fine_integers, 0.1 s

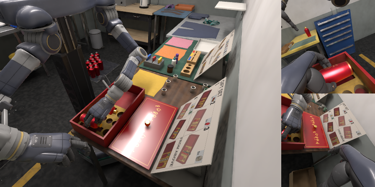R 425 -479 202, 0 0 -100, 65 76 0, 96, tips 15 -12 123, 23 106 124, 6 106 125, -10 40 66, -21 39 60. L 301 -269 66, -35 -24 -91, 1 97 -26, 43, tips 15 -18 124, 23 -75 125, 7 -77 125, -10 -42 56, -22 -42 51. Base. Camera 715 -550 631, -35 66 -66, 88 47 0
42535,-47898,20235,10781,29478,67,9600,1506,-1228,12299,2326,10554,12429,614,10631,12533,-974,4001,6625,-2098,3945,5952,30095,-26870,6614,-827,-27621,3575,4275,1530,-1793,12439,2347,-7474,12532,686,-7660,12491,-1034,-4203,5616,-2194,-4165,5100,0,0,0

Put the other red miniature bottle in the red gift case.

42529,-47907,20238,10779,29474,61,9600,1492,-1200,12307,2312,10563,12425,619,10632,12533,-981,4031,6655,-2077,3953,5958,30102,-26792,6142,-819,-27587,3551,2831,1846,-5494,11216,2164,-5616,12104,544,-5713,11890,-1055,-4224,5604,-2127,-4082,5165,-21,8,-1
